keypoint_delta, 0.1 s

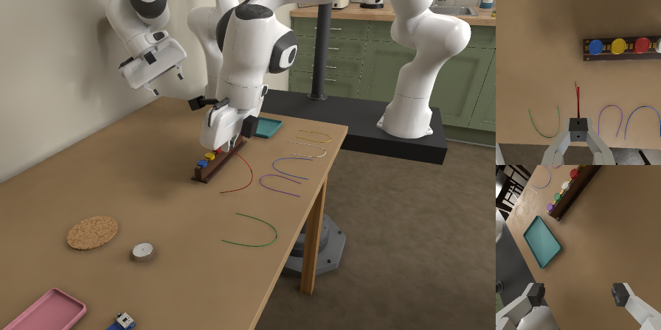R -258 339 1030, 53 77 -35, -84 43 -34, 80. L -52 360 662, -22 98 4, 45 6 89, 0. Camera 1292, -1 53 85, 100 2 0

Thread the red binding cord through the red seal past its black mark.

R500500500 L498530528522503501518504493
